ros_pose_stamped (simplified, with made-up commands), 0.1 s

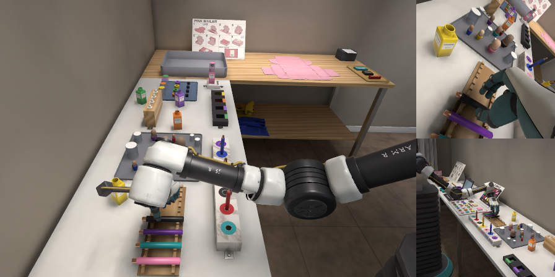R 588 -343 65, 0 0 -100, -1 -100 0, 26, tips 15 26 125, 24 67 125, 7 67 126, -10 40 66, -21 39 60. Base. Camera 479 109 620, -3 -82 -57, -100 1 3
pose: {position: {x: 0.5879, y: -0.3428, z: 0.0646}, orientation: {x: 1.000, y: -0.005, z: 0.000, w: 0.001}}
gripper: {position: 0.0263}
thumb: {thumb_x: 0.0151, thumb_y: 0.0259, thumb_z: 0.1246}
index: {index_x: 0.0239, index_y: 0.0673, index_z: 0.1255}
middle: {middle_x: 0.0065, middle_y: 0.0670, middle_z: 0.1256}
ring: {ring_x: -0.0100, ring_y: 0.0400, ring_z: 0.0659}
little: {little_x: -0.0211, little_y: 0.0391, little_z: 0.0596}
base: {forward: 0.0000, left: 0.0000, turn_left: 0.000}

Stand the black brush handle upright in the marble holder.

pose: {position: {x: 0.5869, y: -0.3430, z: 0.0546}, orientation: {x: 1.000, y: -0.005, z: 0.000, w: 0.001}}
gripper: {position: 0.0268}
thumb: {thumb_x: 0.0152, thumb_y: 0.0260, thumb_z: 0.1246}
middle: {middle_x: 0.0065, middle_y: 0.0671, middle_z: 0.1256}
ring: {ring_x: -0.0101, ring_y: 0.0400, ring_z: 0.0660}
little: {little_x: -0.0214, little_y: 0.0391, little_z: 0.0590}
base: {forward: 0.0000, left: 0.0001, turn_left: 0.000}
